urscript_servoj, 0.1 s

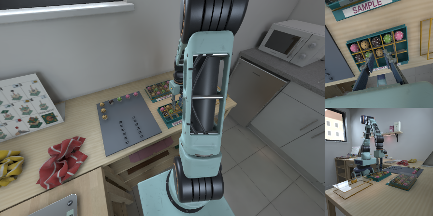R joints 17 25 -6 112 2 43 -29, 445 -164 67, 0 -1 -100, 10 -100 1, 34. Torso joints 393. Base. Camera -7 107 626, 62 -23 -75, -35 -93 0
servoj([0.2894, 0.4335, -0.0960, 1.9599, 0.0426, 0.7486, -0.5045])
rq_move(192)
set_torso([0.393])
set_base([0.000, 0.000, 0.0000])

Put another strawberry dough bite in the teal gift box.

servoj([0.2221, 0.4391, -0.0878, 1.8736, 0.0347, 0.8312, -0.4224])
